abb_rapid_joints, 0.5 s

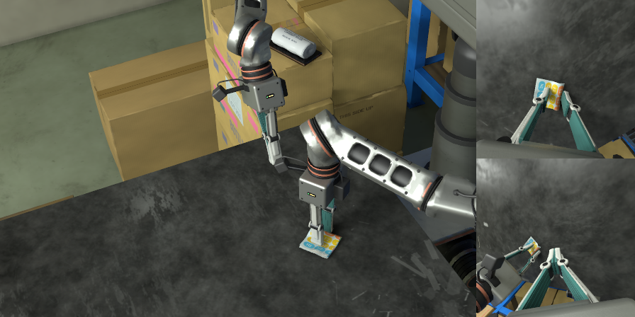R joints 85 13 -88 81 -110 82 -140, 569 54 121, -1 38 -93, 3 -93 -38, 0. L joints 60 35 -68 101 105 -120 46, 532 206 19, 3 2 -100, -81 -59 -3, 30. Torso joints 291. Camera 988 1147 1227, -21 -70 -69, -93 36 -8
T_ROB_R: MoveAbsJ [85.4,13.4,-88.3,80.8,-109.8,82.1,-140.0], vmax, fine, tool0;
T_ROB_R: g_MoveTo 0.0;
T_ROB_L: MoveAbsJ [59.9,35.1,-67.9,100.7,104.6,-119.9,45.9], vmax, fine, tool0;
T_ROB_L: g_MoveTo 29.7;
Set_torso [291.0];

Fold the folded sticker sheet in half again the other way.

T_ROB_R: MoveAbsJ [85.4,13.3,-88.3,80.5,-109.8,82.2,-140.1], vmax, fine, tool0;
T_ROB_R: g_MoveTo 0.3;
T_ROB_L: MoveAbsJ [59.1,35.1,-68.3,101.3,102.7,-119.3,46.3], vmax, fine, tool0;
T_ROB_L: g_MoveTo 21.7;
